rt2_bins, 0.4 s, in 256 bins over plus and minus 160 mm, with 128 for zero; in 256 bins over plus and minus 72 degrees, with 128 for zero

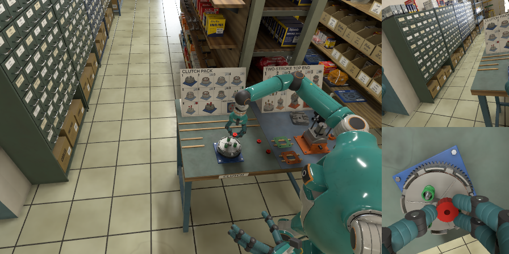R 504 -214 137, -1 0 -100, -99 -11 1, 15, tips 0 -17 145, 12 15 146, -12 16 146. L 361 334 337, 81 -58 -7, -56 -75 -36, 126, tips 0 75 145, 12 -74 147, -12 -74 147. Base. Camera 445 679 1011, 23 -68 -70, -93 -36 4

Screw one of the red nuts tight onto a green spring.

0 143 128 119 128 128 147 254 128 128 128 128 128 128 128 128 128 128 128 128 128 128 128 0 128 128 128 128 128 128 128 128 128 128 128 128
